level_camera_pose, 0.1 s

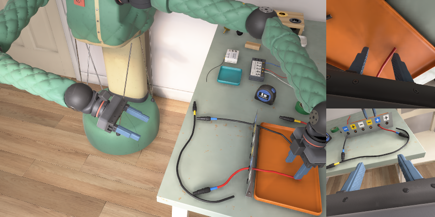R -74 658 614, 89 37 -27, -29 1 -96, 70. L 389 729 514, -12 99 -1, 11 1 -99, 50. Camera 761, 0 69 73, 100 1 0
R482665404589537473471501404070 L597682378488599499511501401050

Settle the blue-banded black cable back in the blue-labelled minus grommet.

R481665404 L597672379490600499511501401051
